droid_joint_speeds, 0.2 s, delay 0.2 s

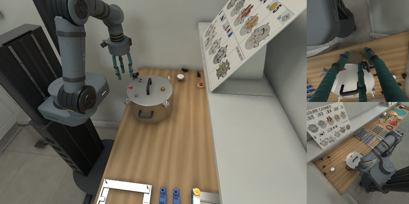R joints 27 -116 15 107 -19 67 32, 206 254 168, 1 0 -100, -64 77 0, 57. Torso joints 714. Base. Camera 626 -389 712, -26 65 -72, 94 34 -4

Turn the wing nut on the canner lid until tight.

[-0.17, 0.30, 0.18, -0.28, -0.04, 0.12, -0.17, 0.56, 0.000, 0.000, 0.000, 0.00]
